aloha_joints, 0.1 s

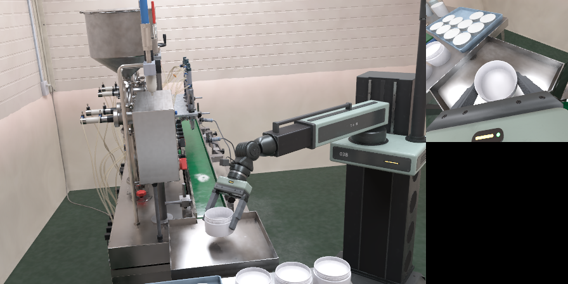R joints 16 146 17 -47 155, 874 -174 158, 71 3 -70, 4 -100 0, 91. Torso joints 638. Camera 1861 621 824, -74 -60 -30, -62 79 -5
[0.275, 0.146, 0.305, -0.827, 2.708, 0.83, 0.638]

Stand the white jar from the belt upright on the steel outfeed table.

[0.262, 0.153, 0.300, -0.831, 2.712, 0.79, 0.638]
